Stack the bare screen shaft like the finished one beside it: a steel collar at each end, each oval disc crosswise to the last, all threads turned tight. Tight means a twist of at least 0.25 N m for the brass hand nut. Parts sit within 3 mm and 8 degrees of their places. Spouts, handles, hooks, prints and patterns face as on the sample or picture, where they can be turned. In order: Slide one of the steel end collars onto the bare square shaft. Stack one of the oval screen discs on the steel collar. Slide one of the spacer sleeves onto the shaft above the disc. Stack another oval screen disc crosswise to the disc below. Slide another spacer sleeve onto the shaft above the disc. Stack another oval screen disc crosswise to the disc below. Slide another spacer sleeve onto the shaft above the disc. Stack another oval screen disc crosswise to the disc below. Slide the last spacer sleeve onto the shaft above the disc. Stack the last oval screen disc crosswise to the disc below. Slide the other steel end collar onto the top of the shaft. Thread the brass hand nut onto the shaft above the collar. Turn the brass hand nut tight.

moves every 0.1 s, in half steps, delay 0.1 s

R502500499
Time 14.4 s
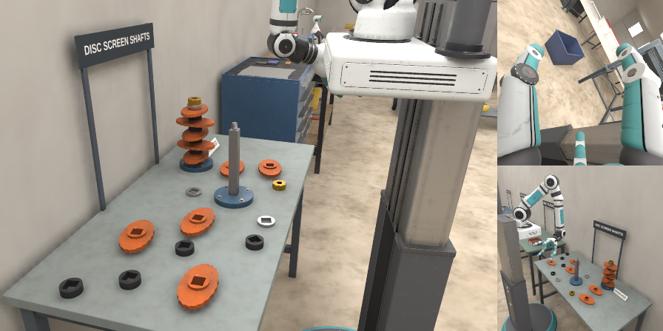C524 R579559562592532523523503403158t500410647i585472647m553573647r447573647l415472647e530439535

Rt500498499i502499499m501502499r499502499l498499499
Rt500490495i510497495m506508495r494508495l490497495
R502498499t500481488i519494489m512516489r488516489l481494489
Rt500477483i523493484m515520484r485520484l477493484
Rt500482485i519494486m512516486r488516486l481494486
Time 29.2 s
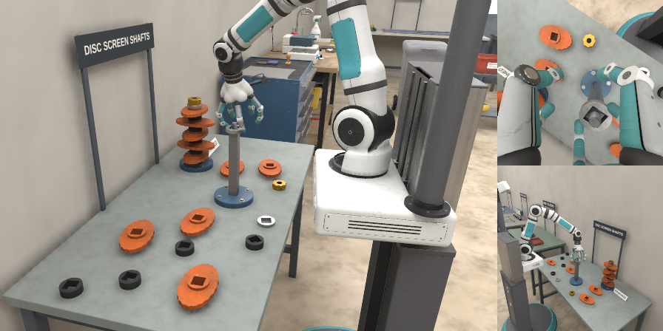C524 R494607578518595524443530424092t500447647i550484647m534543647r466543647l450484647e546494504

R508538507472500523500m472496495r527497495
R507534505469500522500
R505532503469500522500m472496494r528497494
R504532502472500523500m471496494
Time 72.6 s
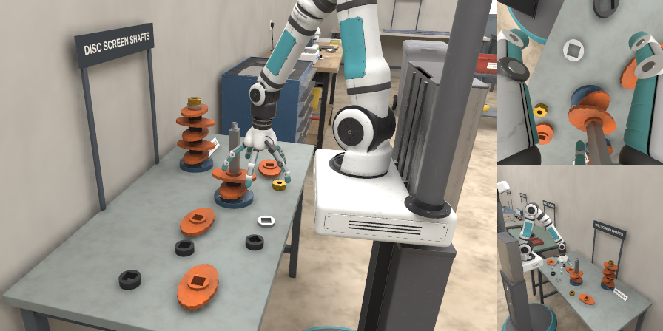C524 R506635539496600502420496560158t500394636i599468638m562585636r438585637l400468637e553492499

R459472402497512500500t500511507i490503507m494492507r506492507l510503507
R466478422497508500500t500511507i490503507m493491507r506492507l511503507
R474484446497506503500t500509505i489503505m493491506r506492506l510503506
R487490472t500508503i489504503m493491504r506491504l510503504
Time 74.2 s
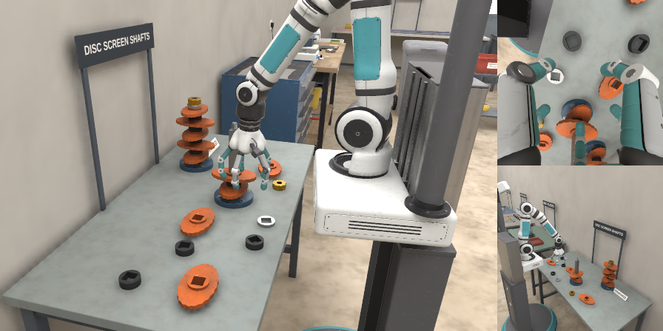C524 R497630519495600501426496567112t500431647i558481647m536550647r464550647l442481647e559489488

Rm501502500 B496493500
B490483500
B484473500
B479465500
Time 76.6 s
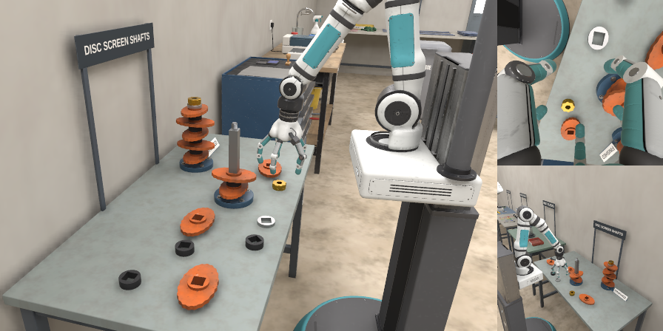C524 R525634551492600502430493571118t500433646i564480646m540554647r461554647l436479647e590490531

R450540409493518511500
R450540409492520509500
R453540410491522508500
R453540410491522505500
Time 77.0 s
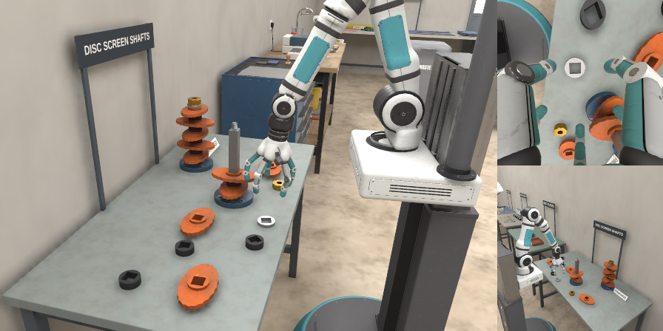C524 R516642534487599500440492580118t500433646i564480646m540554647r461554647l436479647e577493529

R453540410491524502500
R452538408489526499500
R452538408489528496500
R453540410491530495500
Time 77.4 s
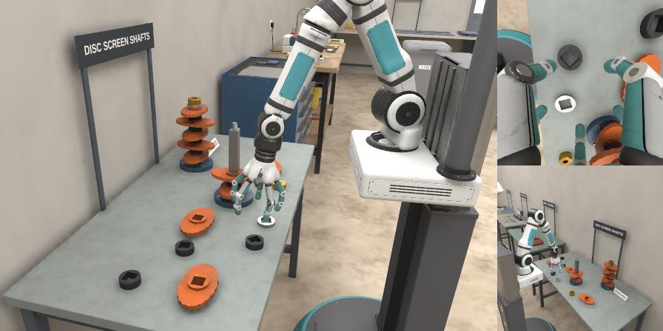C524 R504652512486599497458497591118t500433646i564480646m540554647r461554647l436479647e562499522

R455538413491530495500
R465528431493524495500
R478516456495516497500
R489506480
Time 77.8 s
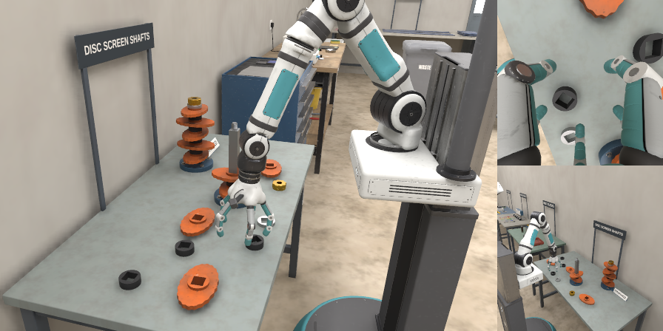C524 R495659495490599495476503597118t500433646i564480646m540554647r461554647l436479647e550507513

hold
hold
R501498502
R501502502
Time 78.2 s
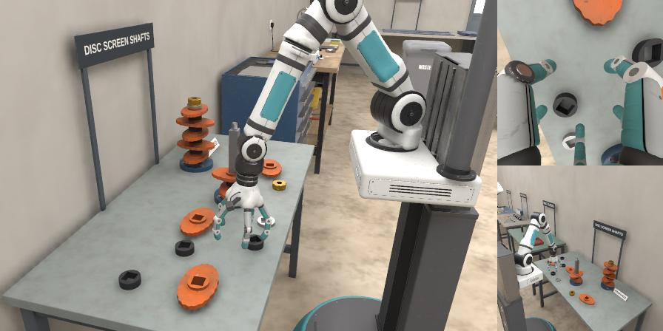C524 R494660493490599494478504597118t500433646i564480646m540554647r461554647l436479647e549509511

R500514500
R498528501
R498538501
R501540502
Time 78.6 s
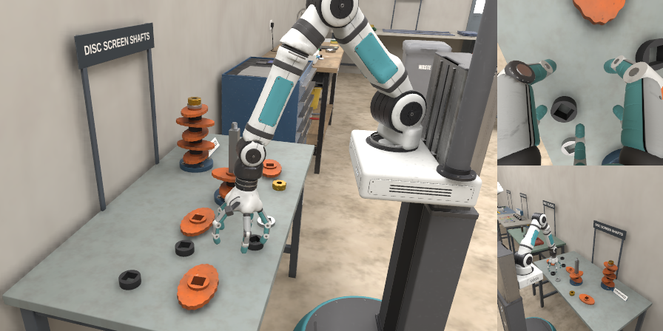C524 R494664493490599494478504597118t500433646i564480646m540554647r461554647l436479647e546511511

R501530502
R503518503t500502500i498500500m499499500l501500500
R504508502t500503500i497501500m498498500r501499500l502501500
R505502503t500510500i487504500m492489500r507490500l512504500
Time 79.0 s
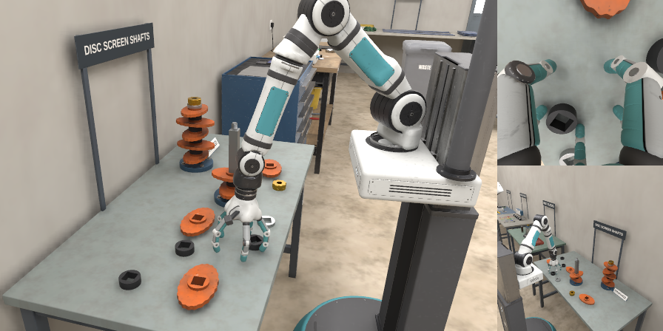C524 R493670493490599494478504597117t500434646i563480646m539554647r461554647l436479647e542516509

R507498505t500502500i497501500m499498500r501499500l502501500
R507498505500502500500t500502500i497501500m498498500r502498500l503501500
R505498503m500499500r501499500l501500500
R505498503t500501500i497501500m498497500r502497500l504501500
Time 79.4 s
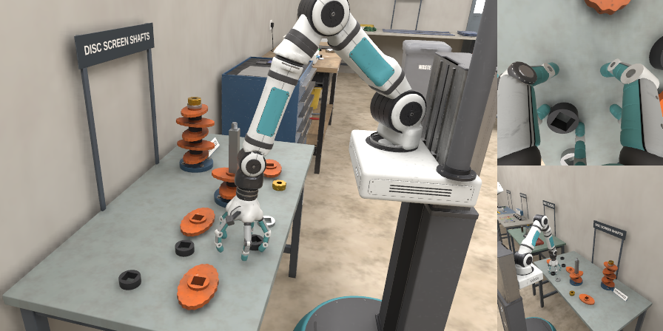C524 R494671494490599494479504598107t500438647i557482647m536550647r463550647l441481647e542516510

R505498503t500503500m498496500r502497500
R508498504t500505500i495501500m497496500r502496500l504502500
R508498504t500505500i495501500m497496500r503497500l504502500
Rt500505500i495501500m497496500r503496500l504502500
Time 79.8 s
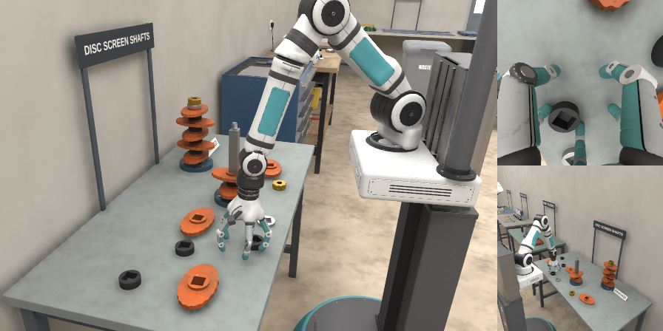C524 R495671494490599494479504598101t500441647i555482647m534546647r466548647l445482647e542515510

R503500503t500505500r499501500l499500500
R503500503t500505500i493503499m495494499r504493499l507503499
Rt500514497i480507495m487483495r512481495l521508495
Rt500522494i468511489m480473489r521470489l534512489
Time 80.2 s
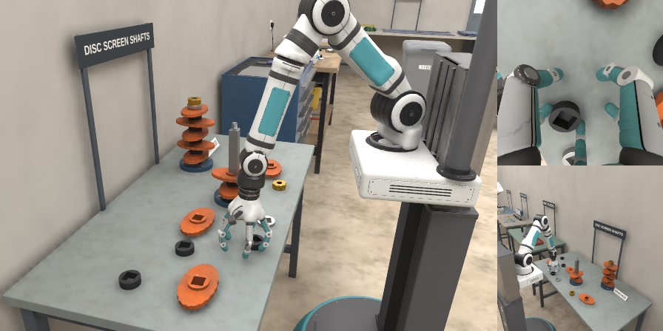C524 R496671495490599494479504598092t500447647i549484646m531542647r468547647l447482647e542515510

Rt500498500i505498501m504505501r498498500l499502500
Ri516495504m510514504r491503502l491505502
Rr485505503l485506503
R503496500r490502501l492504501
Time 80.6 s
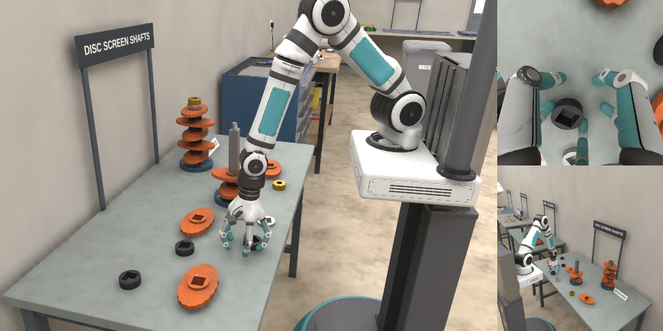C524 R496671495490599494479504598076t500453645i540487645m525534645r476543646l455480646e542515510

R503480503501492502500r492498500l495505500
R501460507501484504500r494496500l498504500
R499434521501478504500l501504500
R497412538504474505500r499494500l503504500
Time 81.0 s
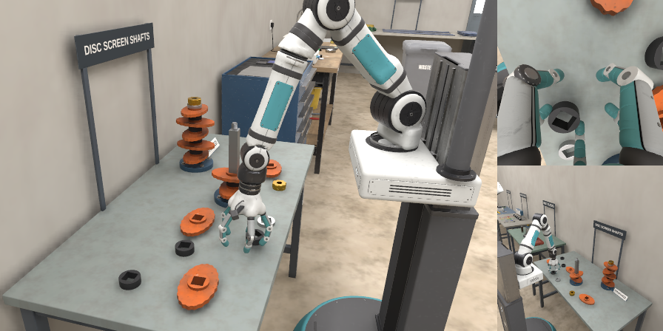C524 R496667495488599494473503596091t500449646i549484646m530542647r466546647l445483647e545512511

R496404552504472505500r500494500l504504500
R495406558505474503500r501493500l506505500
R493408562505478503500r502493500l506505500
R492410563507480502500r502492499l507505499
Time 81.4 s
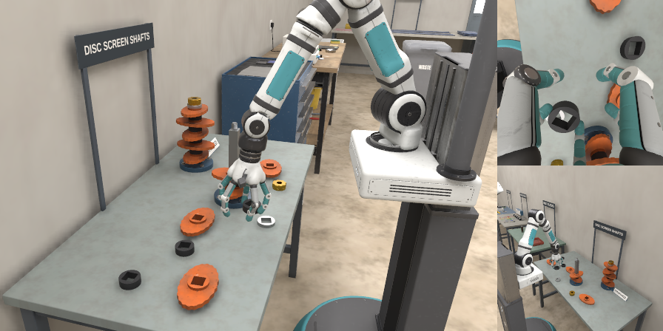C524 R494645506486599494453499588091t500448646i549484646m530542647r466545647l446483647e559501519

R493412565506480501500r502492499l507506499
R491412566506478501500r502491499l507506499
R493412567506478498500r502491499
R493412567506480498500l506507499
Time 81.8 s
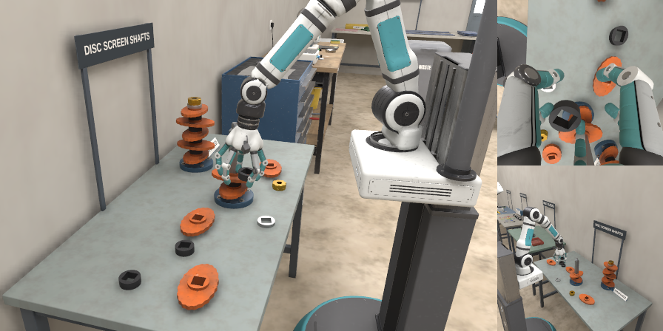C524 R492626520486599495439495579089t500448646i549484646m530542647r469545647l449482647e573494525

R491414569505480496500r501490499l506507499
R491416569505480493500l506508499
R489420573504480492500r500490499l506508499
R487424580502480493500l506509499
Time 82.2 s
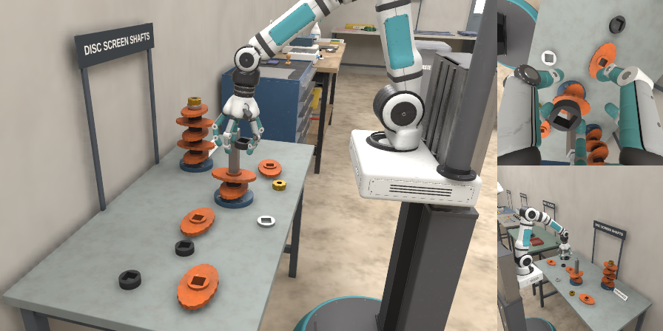C524 R491610533489599496429495570088t500448646i549484646m530542647r470544647l450482647e582491529

R485440589499480493500r500490499
R482460596498480491500r499489498
R484480582497484493500l506510498
R488496558496490495500
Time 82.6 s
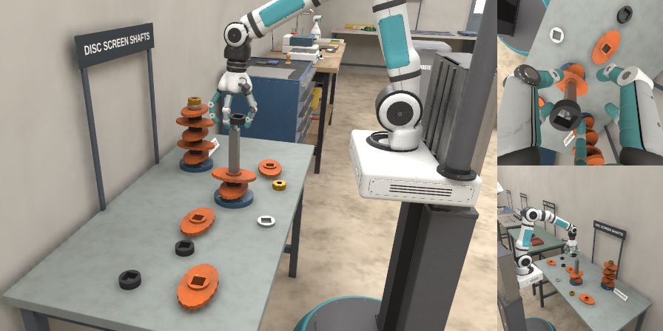C524 R487597554496600494418500557088t500448646i549484646m530542647r471543647l450482647e580492533

R495502529499494498500r498489499
R500500510r498488499l506511498
hold
hold
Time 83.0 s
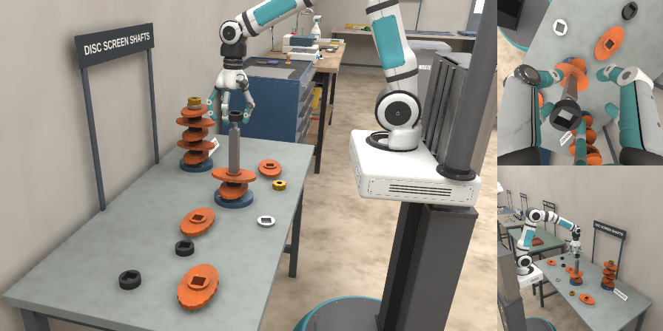C524 R486597559498600493416502554088t500448646i549484646m530542647r470544646l450482646e576494536

Rr498487499l506512499
hold
R503504500500502500500
R501514502498504501500r498486498l506513498
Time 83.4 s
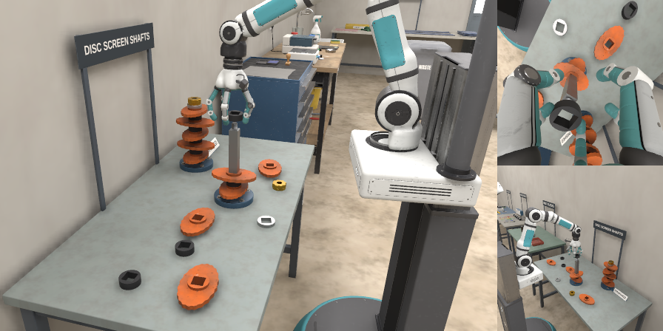C524 R485597559498600493416502554088t500448646i549484646m530542647r470544647l450482647e576494535

R500526503497504503500
R501532504497504503500r497485498
R503534503l507513498
R501536502l507514498
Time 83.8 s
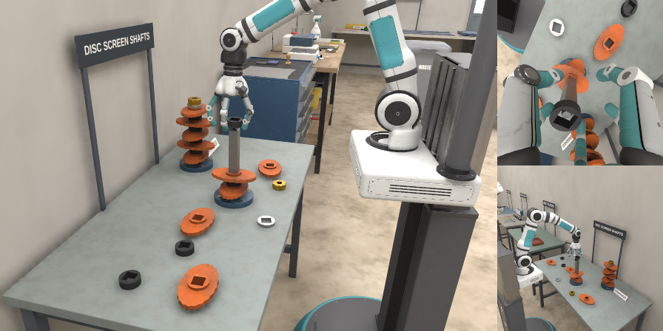C524 R485603560497600491418502557088t500448646i549484646m530542647r470544647l450482647e574494536

R503538500502500499500r497485498
R502544499510500497500r497484498
R503548497521500494500
R502548496529500492500l507515498
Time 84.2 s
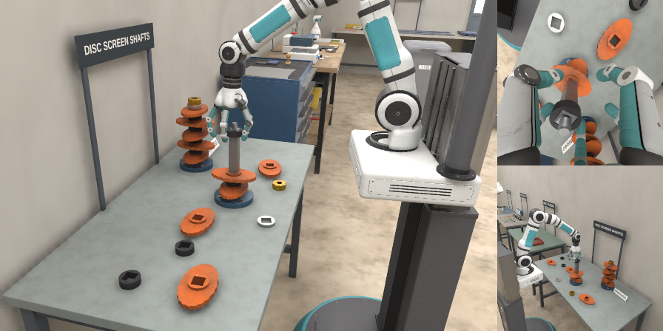C524 R485611560498600494418502557088t500448646i549484646m530542647r470544647l450483647e570496537

R502546496532500489500r497483497
R502546496534500491500l507515498
R502550499531500493500r496482497
R502562499523500494500
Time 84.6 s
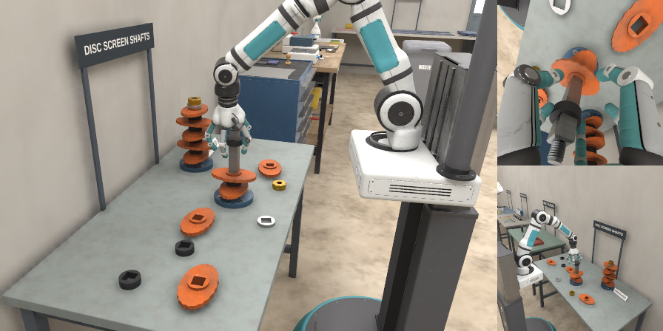C524 R485623559506598520418493556088t500448646i549484646m530542647r470544646l450483647e562499534

R503574500516502495500l507516498
R501582502r497481498
R503578500
R504562502
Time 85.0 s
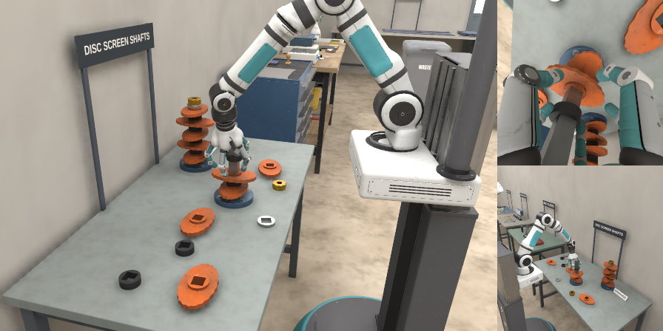C524 R485639560509595529418491556088t500448646i549484646m530542647r470544646l450483647e551506533

R504544502t500496501i503499500m502502500r495483498l505516498
R503528503t500493500i507498500m504505500r492486498l500514498
R503516500t500490500i509497500m506508500r489490499l496513499
R502504496t500489500i511496500m507509500r486494499l491511499
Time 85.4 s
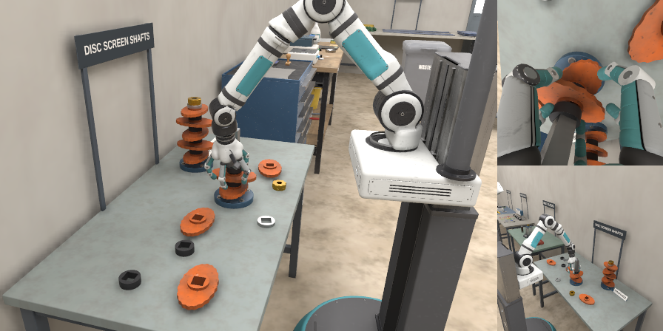C524 R485648560509595529418490556092t500445647i551483646m532544647r469544647l449483647e545510534

R501500494t500489500i511496500m507510500r484498499l486509499
R499498493t500489500i512496500m507510500r483502499l483506499
R499496493500500500500t500490500i510497500m506508500r483505499l482504499
Rt500494500r485505499l485503499
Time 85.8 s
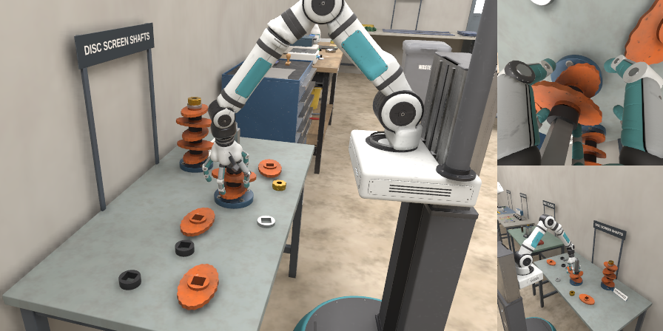C524 R484649558509595529418490556122t500430647i566478647m541556647r455549646l433487646e545511533

Rr490505499l490500499
Rr499505500l501491501
Rr508505501l506489501
R501494494498500501500r510504501l506492501
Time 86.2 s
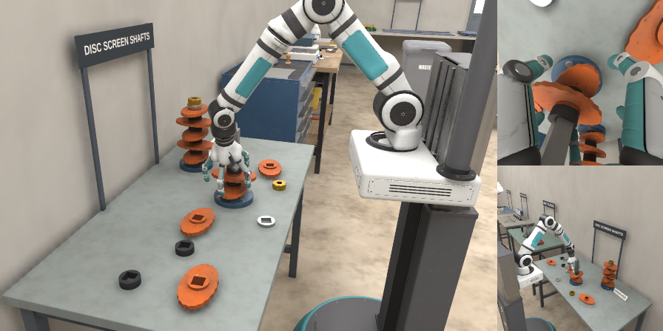C524 R484648557509595529418490556135t500426647i570477647m543560647r443554646l422487646e545511533

R498480478495498504500r509503501l504495500
R492470458491496508500r506503500
R481466435486496514500
R471478423480498516500t500496500i503499500m502503500r500503500l498499500
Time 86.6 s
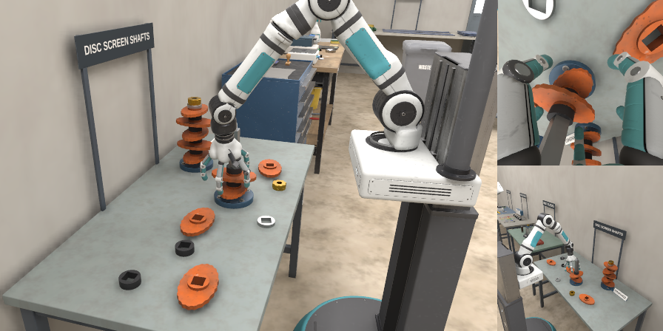C524 R483644551504597525417490555132t500426647i571477647m543560647r455560647l429477646e547508531

R462500420477498516500t500493500i507498500m504506500r497506500l494498500
R453520425474498516500t500490500i509497500m506508500r495508500l491497500
R451530426474500513500t500490500i511496500m507509500r494509500l489496500
R450534428475500510500t500492500i511496499m507509499r494509499l489496499
